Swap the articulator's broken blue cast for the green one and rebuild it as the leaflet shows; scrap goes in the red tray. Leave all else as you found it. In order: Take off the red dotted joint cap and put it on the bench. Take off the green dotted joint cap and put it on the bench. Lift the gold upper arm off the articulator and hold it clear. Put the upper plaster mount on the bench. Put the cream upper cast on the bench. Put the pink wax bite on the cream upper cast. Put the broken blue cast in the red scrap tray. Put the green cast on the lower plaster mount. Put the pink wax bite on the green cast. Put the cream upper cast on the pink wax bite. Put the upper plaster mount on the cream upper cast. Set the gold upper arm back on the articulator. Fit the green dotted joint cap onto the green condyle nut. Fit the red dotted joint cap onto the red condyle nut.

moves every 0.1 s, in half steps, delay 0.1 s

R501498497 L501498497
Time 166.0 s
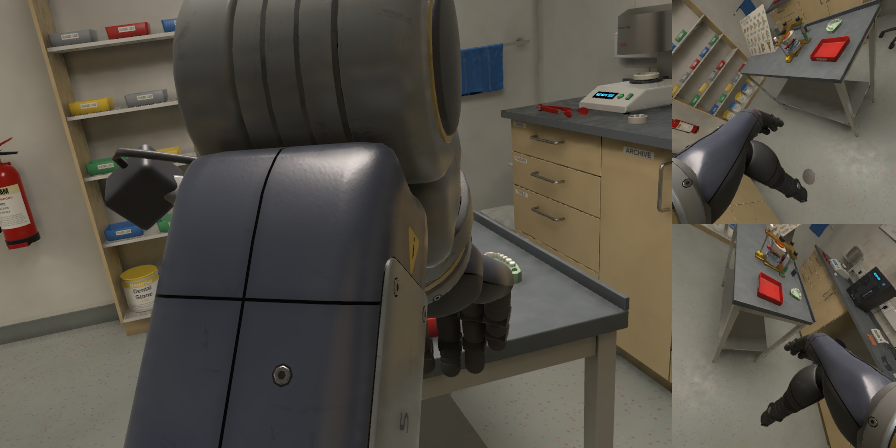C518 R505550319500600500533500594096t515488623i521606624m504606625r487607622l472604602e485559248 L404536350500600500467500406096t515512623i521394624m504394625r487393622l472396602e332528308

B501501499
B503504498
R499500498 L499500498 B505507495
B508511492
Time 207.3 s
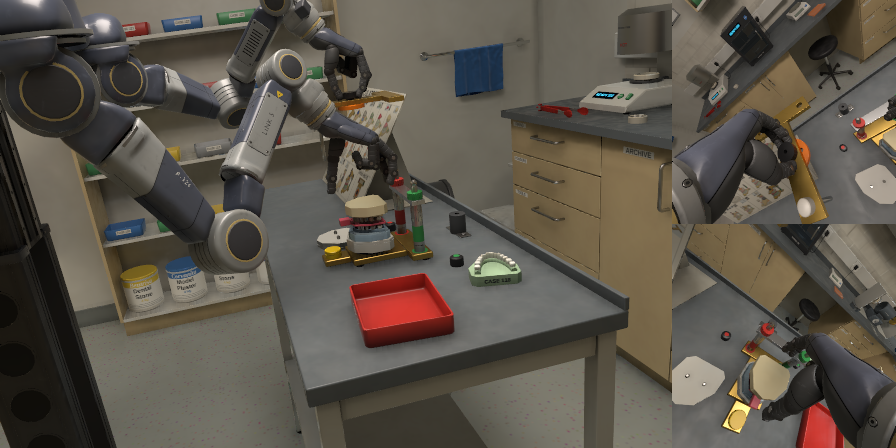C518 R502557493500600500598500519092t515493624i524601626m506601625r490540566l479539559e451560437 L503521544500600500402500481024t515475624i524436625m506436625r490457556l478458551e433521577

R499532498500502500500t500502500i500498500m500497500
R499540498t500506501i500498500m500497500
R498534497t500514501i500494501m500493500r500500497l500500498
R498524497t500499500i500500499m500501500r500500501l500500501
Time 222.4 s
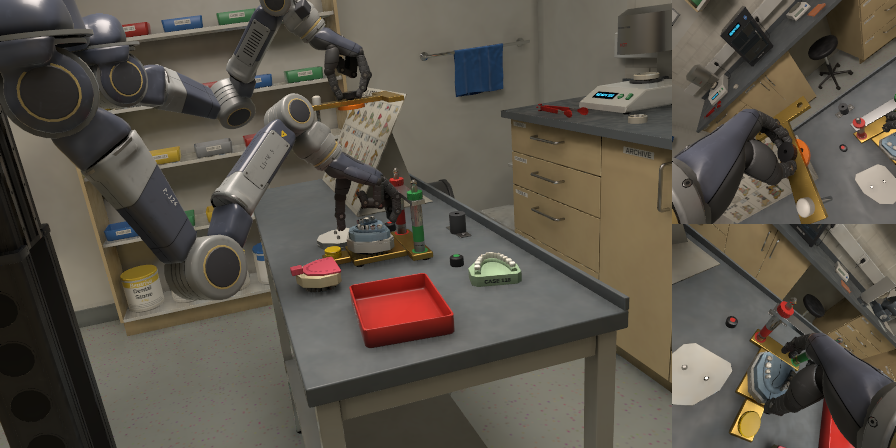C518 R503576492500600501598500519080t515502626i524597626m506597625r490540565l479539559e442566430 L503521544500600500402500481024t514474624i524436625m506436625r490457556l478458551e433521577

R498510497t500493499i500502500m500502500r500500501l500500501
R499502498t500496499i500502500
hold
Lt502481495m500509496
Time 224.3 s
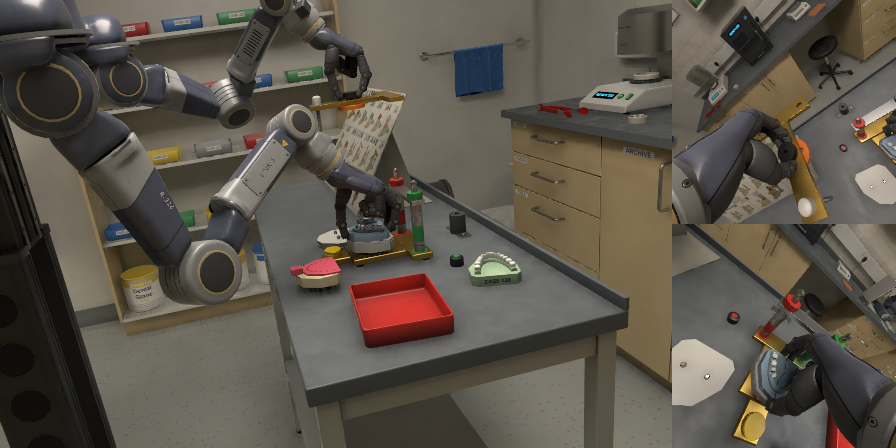C518 R503580493500600501598500519068t515505625i524588626m506588625r490540565l479539559e440567429 L503521544500600500402500481024t515475625i524436625m506436625r490457556l478458551e433521577

R498490497t501522498i499488499m500488498r500500497l500500498
R498480494l500500498
R500472481500496500500r500500497l500500498
R501474461500490500500m500489499l500501498
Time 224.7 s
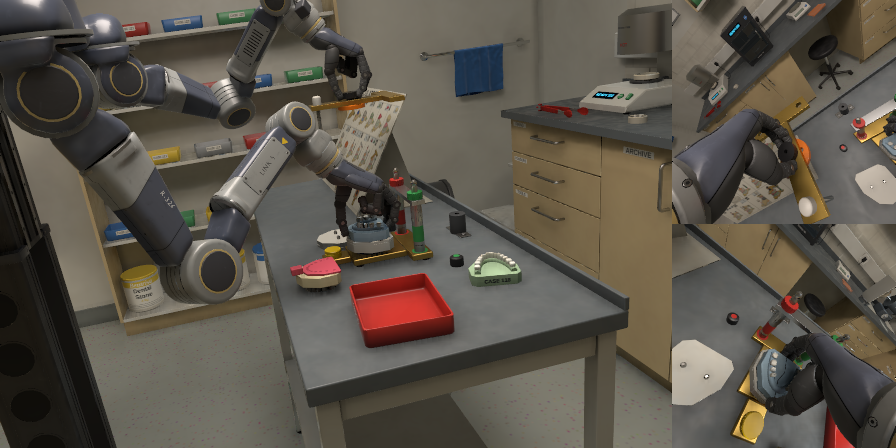C518 R503578492500600501598500519066t515506625i523587625m506587625r491540561l479539555e441567429 L503521544500600500402500481024t516475625i524436625m506436625r490457556l478458551e433521577

R505484433500480500500r500500497l500501498
R509496409500470500500
R510502396500466500500i500489500r499501498l500501498
R509504395500466500500
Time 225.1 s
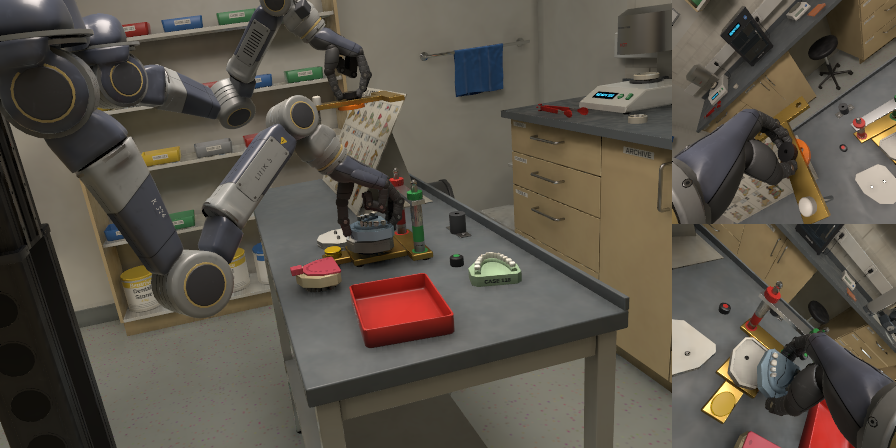C518 R504575479499600500594500533066t515505625i523587625m506587625r491540558l479540553e437569423 L503521544500600500402500481024t516475625i524436625m506436625r490457556l478458551e433521577

R509506395500466500500
R512506395500466500500r500502499l500501499
R512506395500466500500
R510506396500466500500
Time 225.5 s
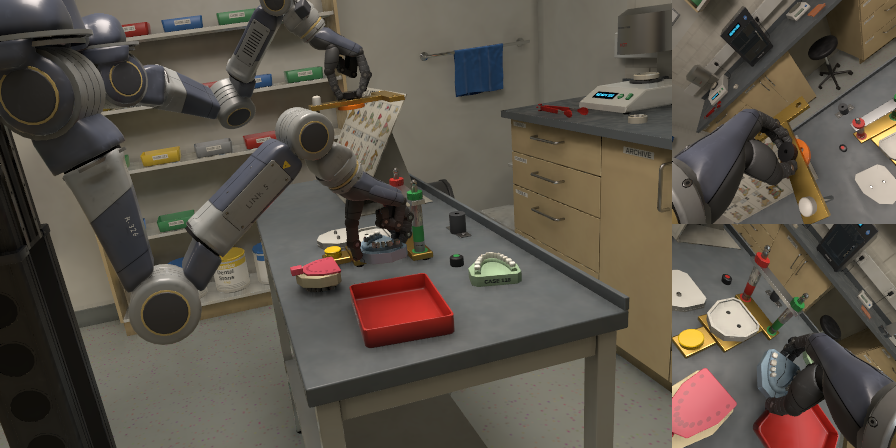C518 R507576456499600501583500556066t515506625i524587625m507587625r490541557l478542551e430571416 L503521544500600500402500481024t516475625i524436625m506436625r490457556l478458551e433521577

R509506402500468500500
R507504415499472498500
R505502440499480498500
R502500466500488500500
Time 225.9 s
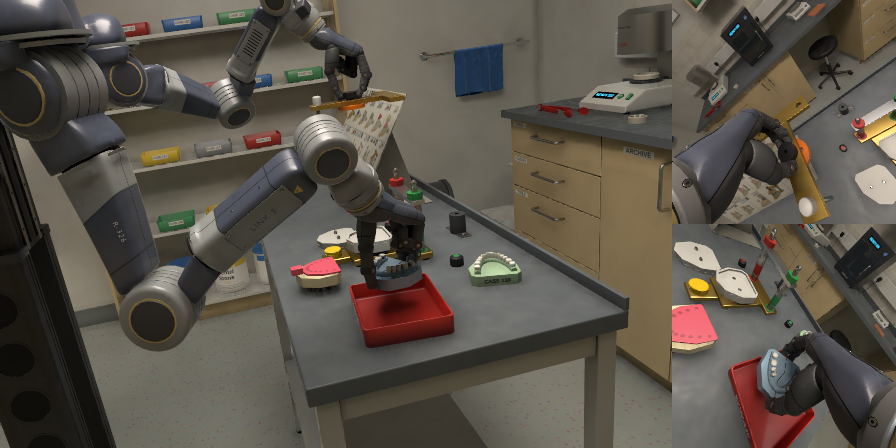C518 R509578435500600501567500574066t515506625i524587625m507587625r490542556l478542551e432571412 L503521543500600500402500481024t516475625i524436625m506436625r490457556l478458551e433521577

R499498484498494501500
R498498494
hold
hold
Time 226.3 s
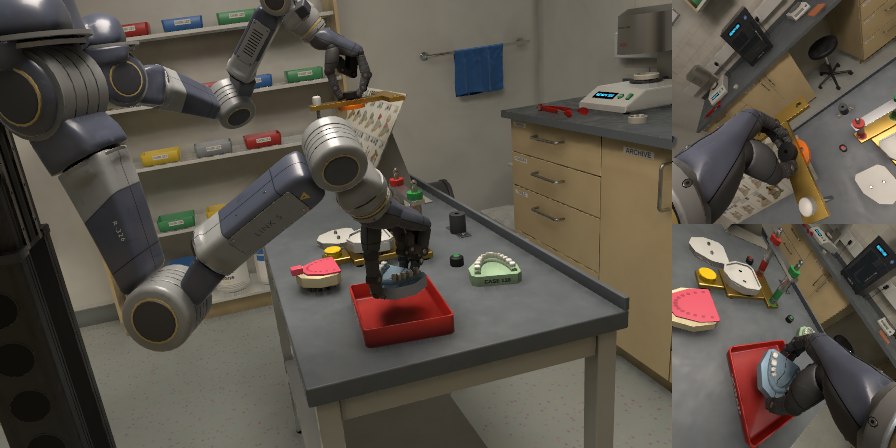C518 R510578430499600500563500578066t515506625i524587625m507587625r490542556l478542551e434570411 L503521544500600500402500481024t516475625i524436625m506436625r490457556l478458551e433521577

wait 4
R498500501
hold
R497498499
hold
R499500498
R500508500501498497500
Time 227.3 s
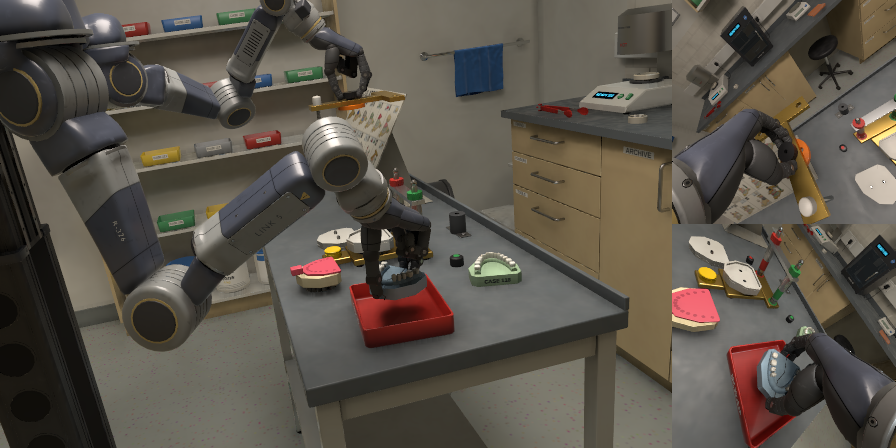C518 R510578430499600500563501578066t515506625i524587625m507587625r490542556l478542551e434570411 L503521543500600500402500481024t516475625i524436625m506436625r490457556l478458551e433521577

R503520501500496496500
R502536499
R499544498
R497536499
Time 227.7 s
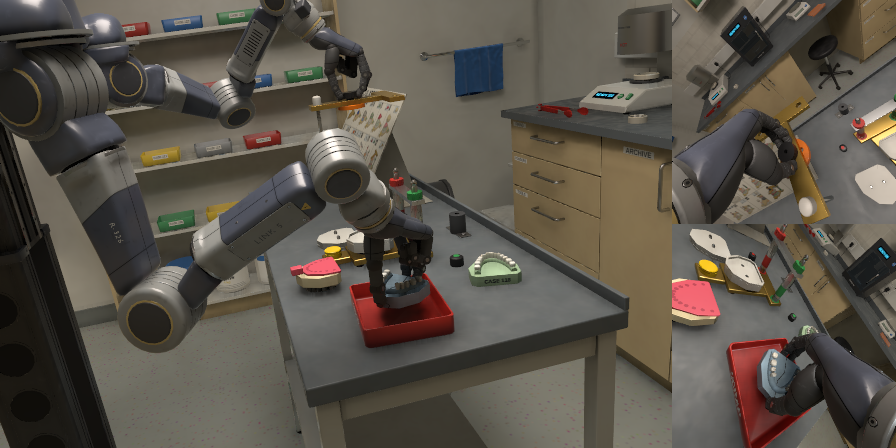C518 R511583430501600500562500579066t515506625i524587625m507587625r490542556l478542551e431571411 L503521544500600500402500481024t516475625i524436625m506436625r490457556l478458551e433521577

R497520499
R497508499
hold
Lt501481495i499509498
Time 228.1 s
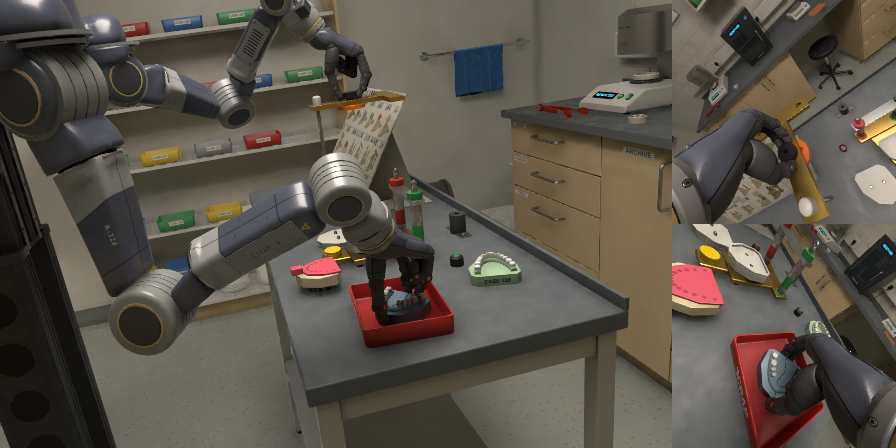C518 R510589431501600500562500579066t515506625i524587625m507587625r490542556l478542551e428572412 L503521543500600500402500481024t516475625i524436625m506436625r490457556l478458551e433521577

hold
hold
hold
Rt500517499i499492500m499491499
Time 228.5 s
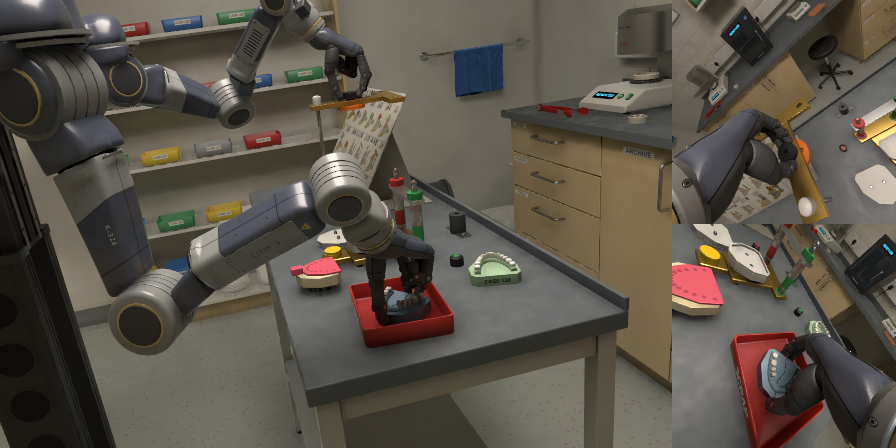C518 R510589431501600500562500579067t515505624i524587625m506587625r490542556l478542551e428572412 L503521544500600500402500481024t515474625i524436626m506436625r490457556l478458551e433521577

R499498498t500506500i500497500m500497500
R499496498t500499500i500501500m500501500
R497494499t500498500i500502500m500502500
R497484499t500497500i500503500m500503500
R498472501500498500500t500496500i500504500m500504500
R504460502t500490500i500511500m500511500r500500503l501498502
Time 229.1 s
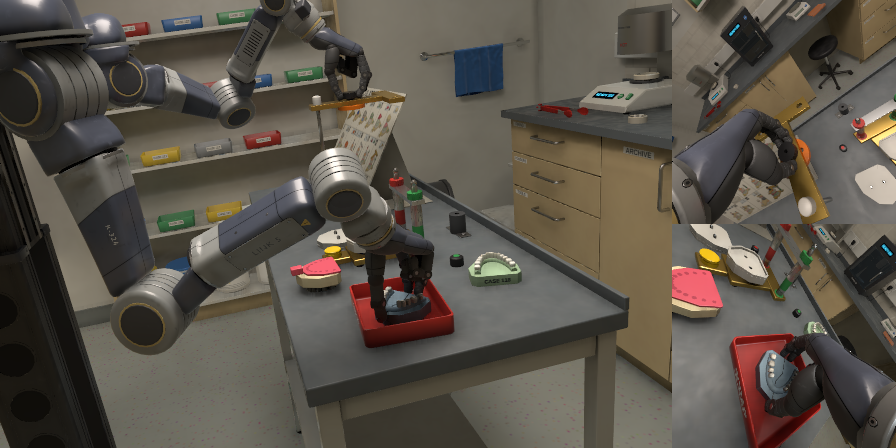C518 R510586431501600500562500579073t515502624i524590625m506590625r490542556l478542551e429572412 L503521543500600500402500481024t515474625i524436626m506436625r490457556l478458551e433521577

R510454505500502500500t500492500r500499504l500499503
R522466512500514500500r500498507l501498506
R531484518500526500500l500499503
R537494524500534500500r500499505l501498503
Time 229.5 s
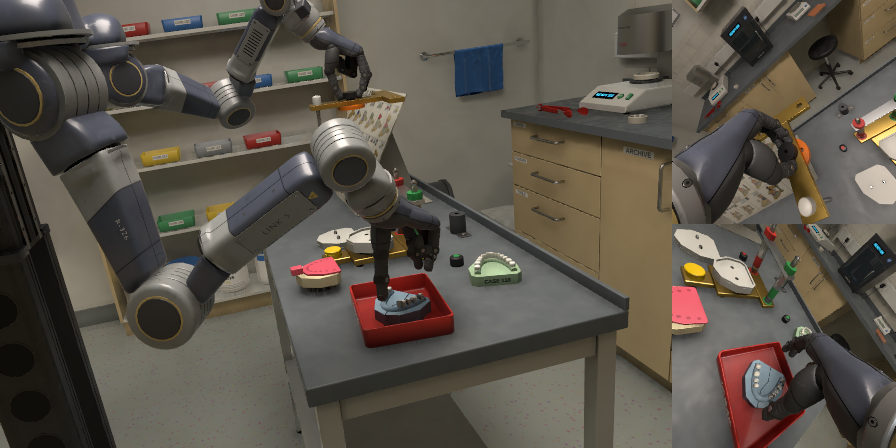C518 R514579433501600499567500575092t515493624i524601625m507600625r490540562l479540556e435570411 L503521543500600500402500481024t515474625i524436626m506436625r490457556l478458551e433521577

R542498525502536499500r500500502l500499503
R548500527502536499500r500500502
R549500528500536500500
R549500528500536500500
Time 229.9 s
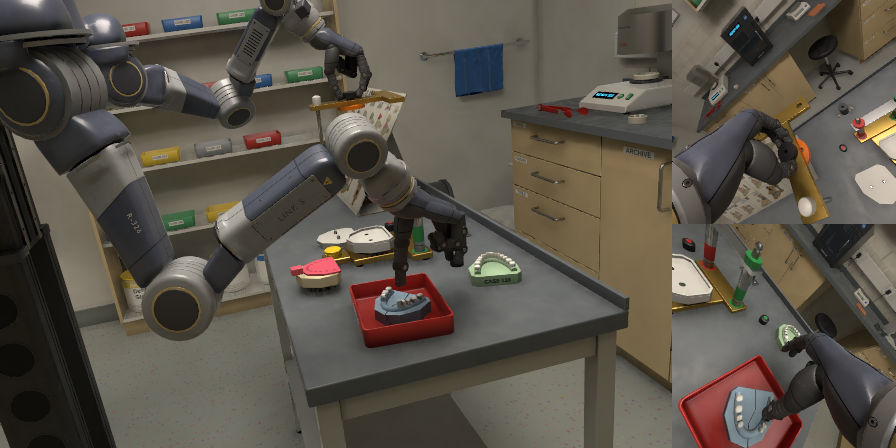C518 R525579439500600500584500554092t515493624i524601625m506600625r490540565l478539559e439569413 L503521544500600500402500481024t515474625i524436626m506436625r490457556l478458551e433521577

R549500528500538500500
R549500528499538498500
R549500528501536497500
R549500528502536499500
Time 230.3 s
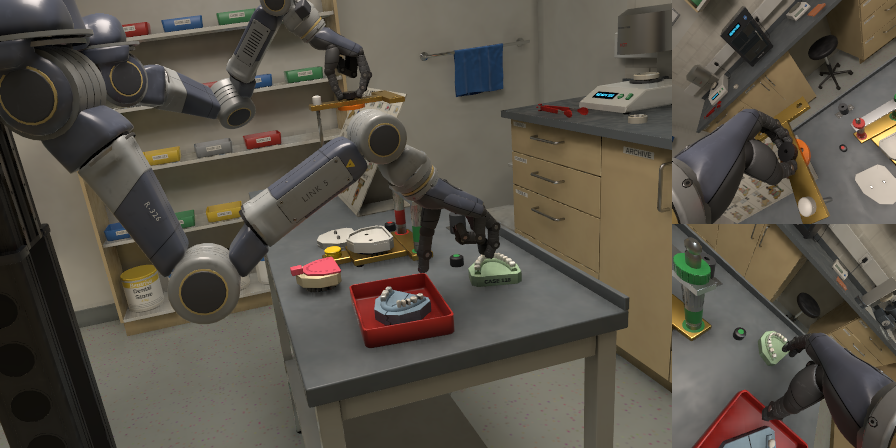C518 R536579445500600499596500528092t515493624i524601625m506600625r490540566l478539559e446566417 L503521544500600500402500481024t515474625i524436626m506436625r490457556l478458551e433521577

R548500527500536500500e540476518
R544500524500534500500
R540500522501530497500
R527498516501522497500
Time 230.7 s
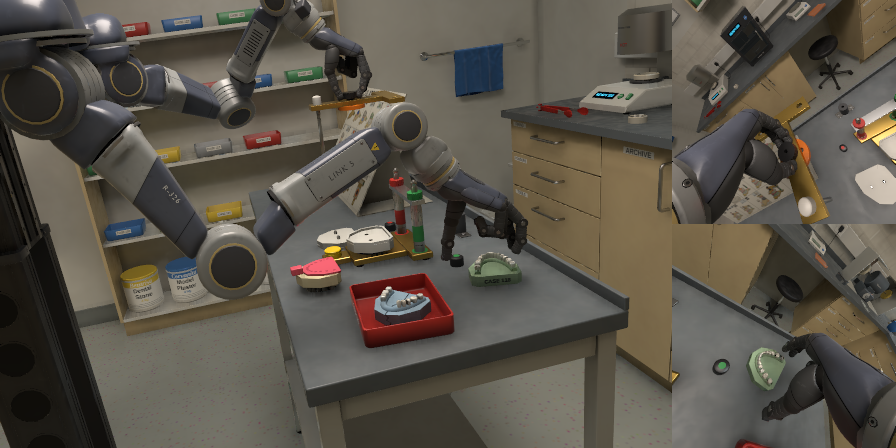C518 R547580451499600500600501502092t515493624i524601625m506600625r490540566l478539559e454561421 L503521544500600500402500481024t515474625i524436626m506436625r490457556l478458551e433521577

R513498509500514500500
R504498502
R500500500
hold
